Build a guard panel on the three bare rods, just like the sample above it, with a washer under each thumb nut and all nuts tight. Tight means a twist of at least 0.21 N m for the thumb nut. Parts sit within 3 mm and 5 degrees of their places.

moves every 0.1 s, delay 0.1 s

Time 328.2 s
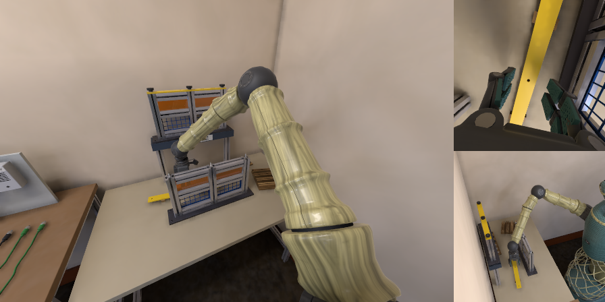C530 R438651415500600499524499403062e519516369 E469530

R498503499
hold
hold
hold
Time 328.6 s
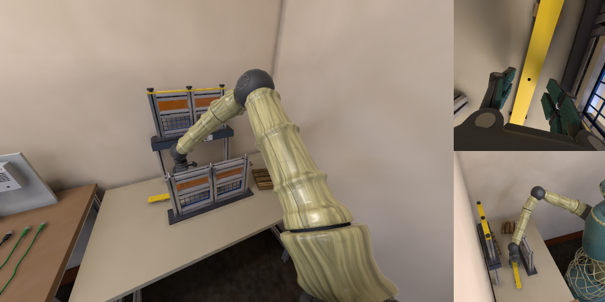C530 R437653415500600500524500403061e517517370 E469530

R501500500
hold
hold
hold
R499509500500499499500
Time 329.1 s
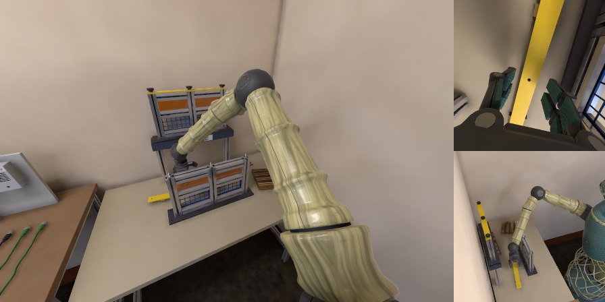C530 R437653415500600500524500403061e517517370 E469530

R499519500500498499500
R499522500e492511504
R499516500e493508503
R500508499e497505502
